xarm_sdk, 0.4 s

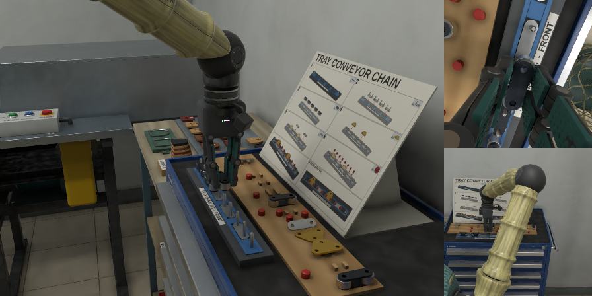R 701 -132 1040, 0 0 -100, -99 -12 0, 22. Camera 569 -935 1400, 15 92 -35, 99 -17 -1
arm.set_servo_cartesian([700.9, -131.8, 1040.1, 179.8, 0.1, -83.1])
arm.set_gripper_position(164)

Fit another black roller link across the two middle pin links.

arm.set_servo_cartesian([700.6, -130.4, 1033.0, 179.8, 0.0, -83.6])
arm.set_gripper_position(0)
